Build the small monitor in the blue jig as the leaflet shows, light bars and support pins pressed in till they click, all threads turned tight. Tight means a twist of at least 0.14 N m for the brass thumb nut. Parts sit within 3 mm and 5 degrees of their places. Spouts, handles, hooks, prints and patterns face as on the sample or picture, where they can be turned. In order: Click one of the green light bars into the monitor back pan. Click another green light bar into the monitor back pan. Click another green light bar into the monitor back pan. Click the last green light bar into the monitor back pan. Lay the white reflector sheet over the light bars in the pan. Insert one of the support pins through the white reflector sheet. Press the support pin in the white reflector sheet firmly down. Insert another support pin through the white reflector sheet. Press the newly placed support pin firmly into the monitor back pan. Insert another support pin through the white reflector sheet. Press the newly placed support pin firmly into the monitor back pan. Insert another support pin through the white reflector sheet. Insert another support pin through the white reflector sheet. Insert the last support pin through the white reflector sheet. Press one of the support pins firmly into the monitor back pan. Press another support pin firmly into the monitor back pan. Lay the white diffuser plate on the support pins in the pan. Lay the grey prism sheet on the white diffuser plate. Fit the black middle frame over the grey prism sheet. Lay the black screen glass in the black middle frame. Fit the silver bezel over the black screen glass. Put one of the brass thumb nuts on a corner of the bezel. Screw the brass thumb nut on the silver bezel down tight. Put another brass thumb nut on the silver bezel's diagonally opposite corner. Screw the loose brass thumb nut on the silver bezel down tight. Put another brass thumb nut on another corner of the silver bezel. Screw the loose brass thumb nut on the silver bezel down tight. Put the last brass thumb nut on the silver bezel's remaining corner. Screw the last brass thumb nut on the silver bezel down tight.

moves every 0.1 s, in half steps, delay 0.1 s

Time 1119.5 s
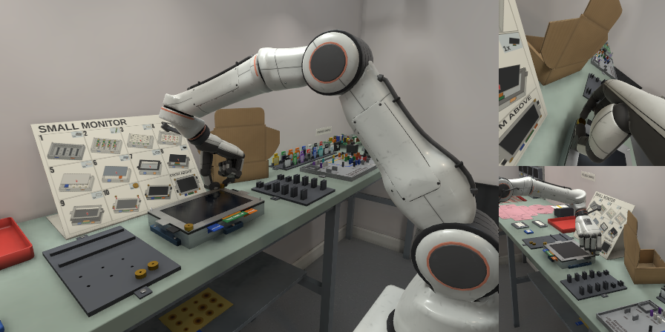C515 R480573466503600505578495562004t525548654i526583657m509564589r485561580l469559572e539491381

R498498499498564499500
R500498497498556499500t500503499i500497499
R501500498498548499500t500501500i500499500
R501500498t500499500i500501500
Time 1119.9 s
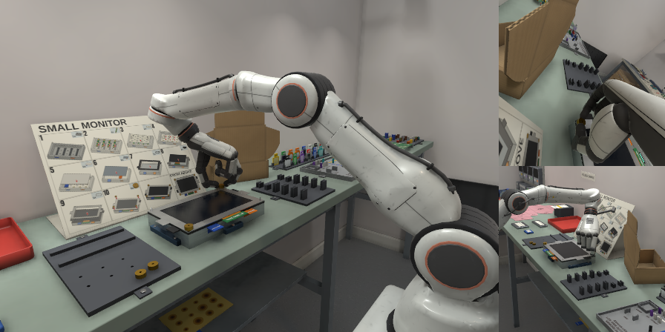C515 R480573466505600502598494519004t525548654i526583657m509564589r485561580l469559572e528506391

R501502498497494500500t500498500i500502500
R504500498497466500500t500497500i500502499
R503498500500450500500t500497500i500502499
R503496500502442501500t500496500i499505499m500499505r500498503l500499502
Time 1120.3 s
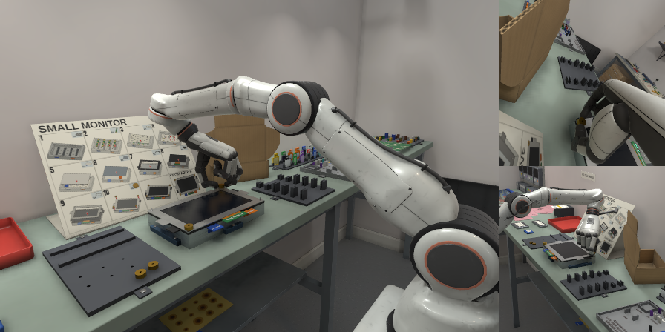C515 R480573466506600501598494519008t524546655i525586657m509564589r485561580l469559572e527507392

R501496498502434501500m500498510r500499505l500499505
R503496500502428501500t500499500m500497511r500499505l501498505
R503496500502422501500m499499510r500498509l502497508
R503498500500418503500r500498507l501498506
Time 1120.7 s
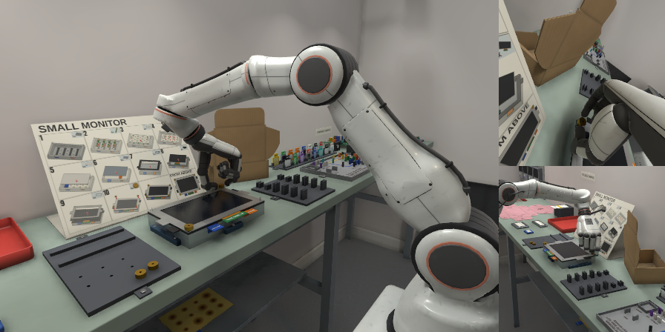C515 R480573466505600503577494563012t524543654i525590656m509562598r486559584l469558577e538492381

R503498500500414503500m500500503r500499507l501499505
R503498500500414503500i500499500m500501502r500500503
R503496500502414504500r500500502l501500502
R504496501502420504500t500499501m500501502r500500501
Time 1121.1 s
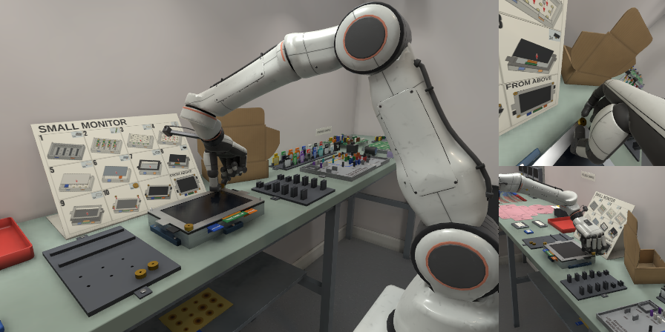C515 R480573467502600505524495597011t525544654i524591656m509561604r486557593l470556583e554480372

R506498499500428503500m500500501
R504498501500434503500
R503498502502444504500
R503498502502454504500
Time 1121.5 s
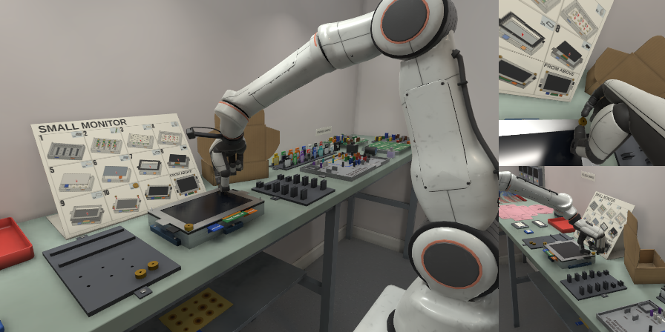C515 R480573466500600505469495595012t525543655i525591657m509562605r486557594l470556584e566476367

R503498502500460503500t499499500
R503498502500464503500
R503498502500466503500
R503498502499466502500
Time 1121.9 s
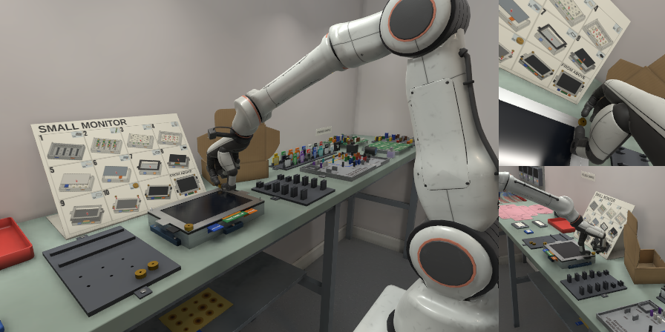C515 R479573467497600505441494580012t524543655i525591657m509562605r486557594l470556584e569475367

R502498501499466502500
R500498500499464502500
R502498501499462502500
R502498501500458503500
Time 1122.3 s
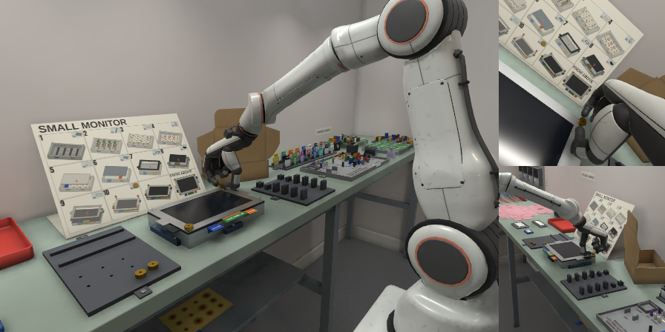C515 R480573467497600504422495562012t524543655i525591657m509562605r486557594l470556584e569476370

R500498500500452503500t500501500
R499498502499444502500
R499498502497436500500
R499498502497428500500
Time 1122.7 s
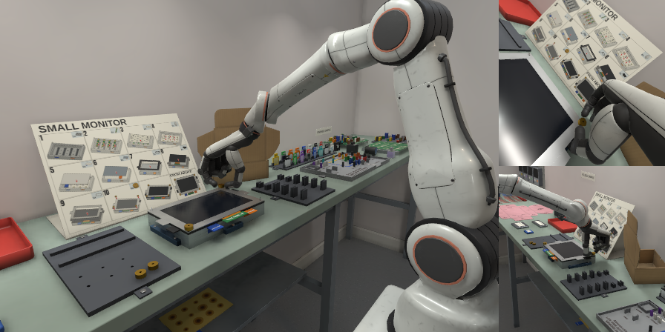C515 R479573467495600503405495530012t524543655i525590657m509562605r486557594l470556584e567478377

R500500500499420502500
R500500500497420500500t500504500i500496500
R502498501497426500500i500495500
R500498500497442500500t500504500i501495500
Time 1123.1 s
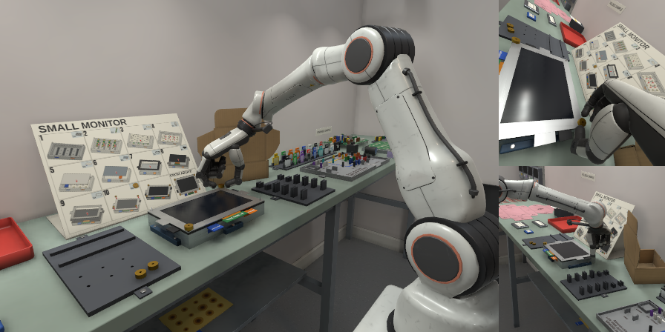C515 R479573467495600501404495473011t524544655i525590657m509562605r486557594l470556585e561487392

R501500498496472499500t500498500i501495500
R501500498496492499500i501495500
R501498498t500499499i500499499
Rt500503499i500498498m500500499r500500499l500500499
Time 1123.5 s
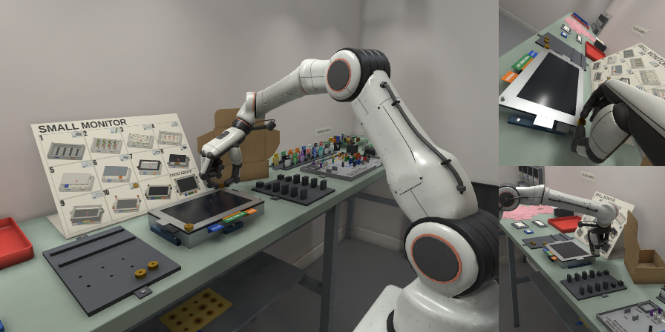C515 R479573467495600498414495449007t524545655i526585657m509562605r486557594l470556585e556493400

R501498498500508500500t501505498i501496497m500500496r500500496l501500496
R503498500500532500500t501506498i501495497m500500495
R503498500500556500500m500500495r500500496l501501496
R504496498502574501500i500495498m500500495r500500496l501501496
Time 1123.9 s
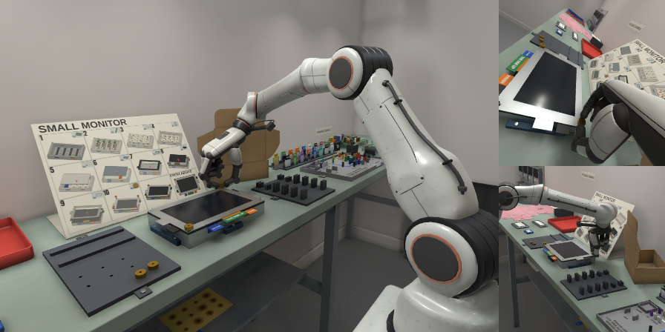C515 R479574467495600498409495458005t524547654i526584656m509562602r486557590l470556581e558491398

R504496498503582500500m500500496r500501496
R504496498503578500500m500500496r500501496l500501497
R504496498503570502500t501505499i501495499m500500496r500501496l500501497
R502496497504564501500m500500496r500501496l500501497
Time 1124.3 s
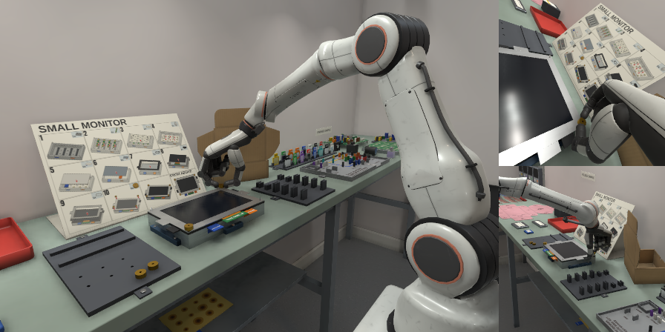C515 R479574467496600500401496514004t524548653i526583656m509562596r486558586l470557577e565481383

R502496497504554501500m500500496r500501496l500501497
R502498497504546501500m500501496l500501497
R502498497503542500500r499502498l500501498
R502498497501540498500
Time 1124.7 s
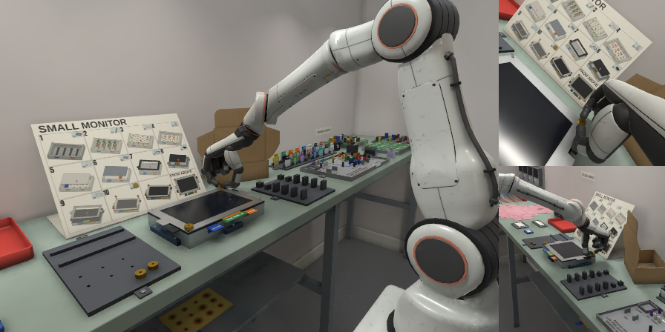C515 R479573467495600503416494554003t524548654i526583656m509562591r486559581l469559573e569477372

R502498497503536500500m500501499r499502499
R502498497503534500500
R502498497501534498500
R502498497501534498500
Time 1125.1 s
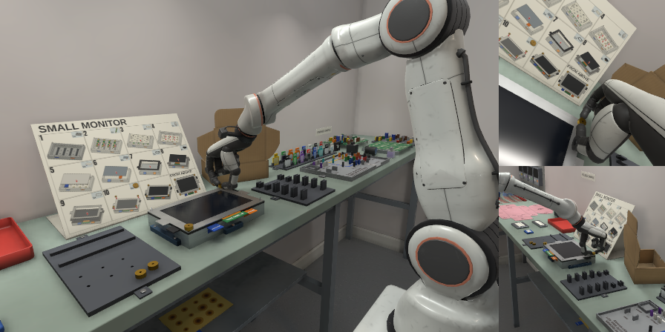C515 R480573467496600504434494575004t524548654i526583657m509564589r485560580l469559572e569476368

R501498496501536498500
R501498496501540498500
R502500497501546498500
R502500497502556497500
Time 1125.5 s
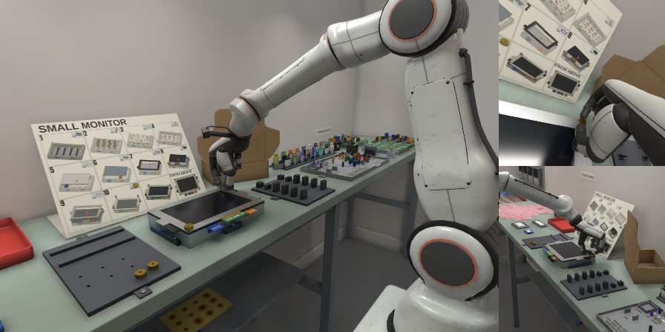C515 R480573467497600505458494590004t524549654i526584657m509564589r485561580l469559572e568476366

R501498496502562497500
R500498497501572498500
R500498497501582498500
R500498497501584496500
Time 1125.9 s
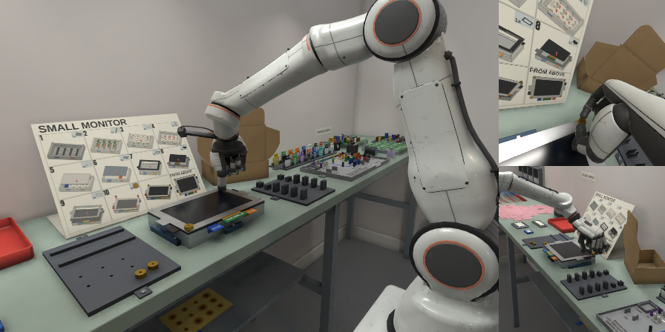C515 R480573467499600505504495600004t524549654i526583657m509564589r485561580l469559572e561478369

R500498497501586496500
R500500497500584497500
R498500496500580497500t502506498i501493497r500501499
R498500496500578497500
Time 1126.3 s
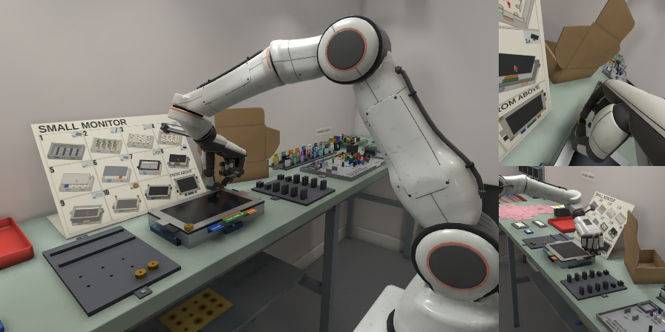C515 R480573466502600505563495578004t524548654i526583657m509564589r485561580l469559572e544486377

R500500497498572499500
R500500497498566499500
R500500497498560499500t501504499i501495498
R498500499498552499500t500501499i500498499
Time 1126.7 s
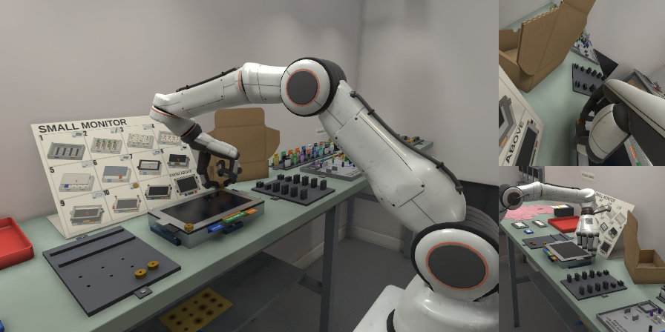C515 R480573466504600504592495539004t525549654i526583657m509564589r486561580l469559572e531501388

R498500499497538500500t500499500i500501500
R501500498497506500500t500499500i500501500
R504500498498476499500t500498500i500501499
R504498498498454499500t500497500i500502500
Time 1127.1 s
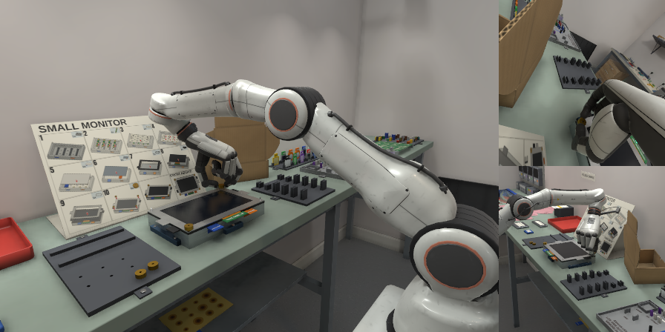C515 R479573466505600501599495509005t525548654i525585657m509564589r486561580l469559572e526510394

R501498498500444500500t500495500i499506500m500499503r500499502l500499502
R501496498502438501500t500495500i499505500m500499508r500500505
R504498498502430501500t500498500m500497510r500499506l501497507
R504496498502424501500i500500499m500499510r500495507l501499505
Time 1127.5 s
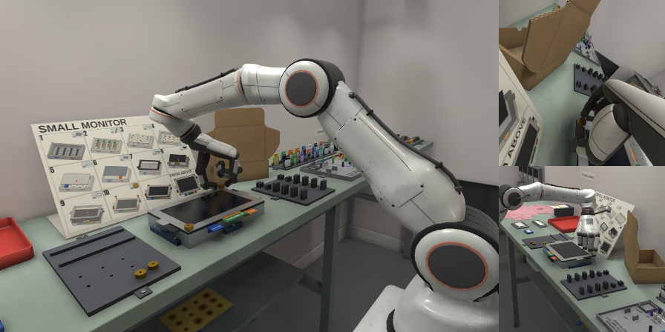C515 R480573466505600503588494547012t525543654i525590657m509563592r486560582l468558574e533497385

R503496500500418503500m500500508r500496506l502497505
R503498500500416503500m500501506r500498506l501498504
R503496500502414501500r500501505l501498504
R503496500502412501500r500500503
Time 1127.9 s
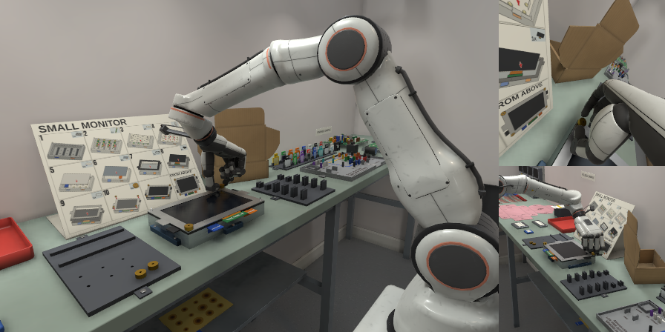C515 R480573467503600505546495589012t525543654i525590656m509562604r486556590l470555580e549484375

R504498501500416503500r500500502l500501502
R504498501499426504500r500500501
R503496500502432504500t499500501l500501501
R503496500502442504500
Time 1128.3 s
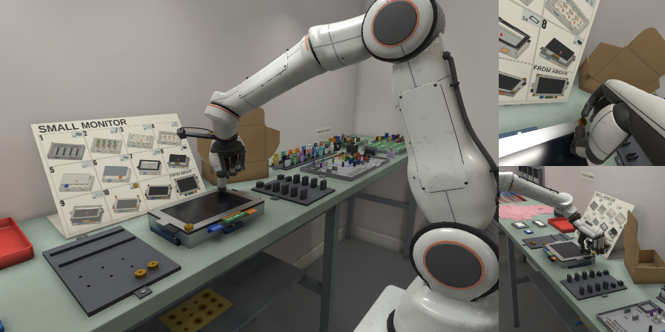C515 R480574467501600505485495599012t525543654i525590656m509562605r486557593l469555584e563477368

R504496501500450503500t499499501
R503498502500458503500l501500501
R503498502500462503500
R503498502500464503500
